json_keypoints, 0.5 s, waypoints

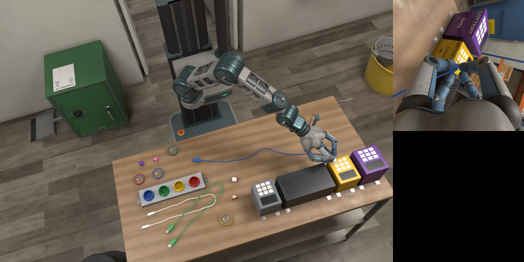R 660 394 916, 55 55 -63, 81 -19 55, 17, tips 0 -22 157, 14 0 153, 0 14 153, -22 0 156. Base. Camera 1169 -155 2186, -53 4 -84, 26 96 -12
{"arm": {"points": [593.5, 327.8, 991.4, 644.6, 397.0, 905.7, 674.8, 390.0, 926.2], "thumb": [0.0, -22.2, 156.7], "index": [14.4, 0.0, 153.3], "middle": [0.0, 14.0, 153.2], "ring": [-22.1, 0.0, 156.3]}, "base": [0.0, 0.0, 0.000]}

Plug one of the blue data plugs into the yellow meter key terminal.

{"arm": {"points": [517.9, 357.7, 988.2, 592.5, 405.1, 906.0, 610.9, 394.2, 920.4], "thumb": [0.0, -19.7, 156.0], "index": [16.7, 0.0, 154.4], "middle": [0.0, 15.5, 154.4], "ring": [-16.9, -1.0, 154.0]}}
